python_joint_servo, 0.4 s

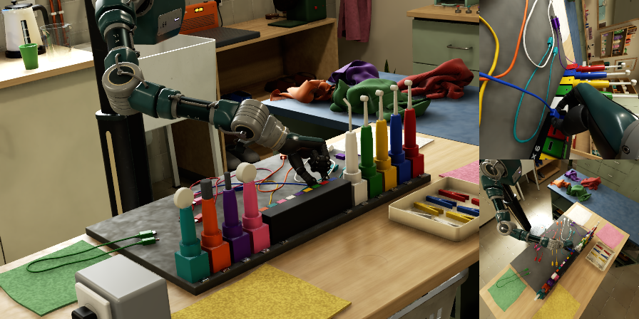R joints 40 48 -42 63 92 -36 -93, 680 -356 61, 55 -24 -80, 41 91 2, 4, tips 14 33 124, 16 58 126, 7 45 62, -10 43 56, -22 42 51. Torso joints 779. Base. Camera 1229 -1849 710, -42 84 -34, 90 42 -8
arm.servo_j([0.694, 0.839, -0.741, 1.095, 1.601, -0.637, -1.619])
arm.gripper.move(0.004)
arm.move_thumb(0.014, 0.033, 0.124)
arm.move_index(0.016, 0.058, 0.126)
arm.move_middle(0.007, 0.045, 0.062)
arm.move_ring(-0.010, 0.043, 0.056)
arm.move_little(-0.022, 0.042, 0.051)
torso.move(0.779)
base.move(0.000, 0.000, 0.000)

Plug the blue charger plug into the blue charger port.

arm.servo_j([0.722, 0.807, -0.730, 1.024, 1.620, -0.657, -1.674])
arm.gripper.move(0.000)
arm.move_thumb(0.017, 0.061, 0.113)
arm.move_index(0.021, 0.030, 0.113)
arm.move_middle(0.007, 0.045, 0.063)
arm.move_little(-0.021, 0.041, 0.051)
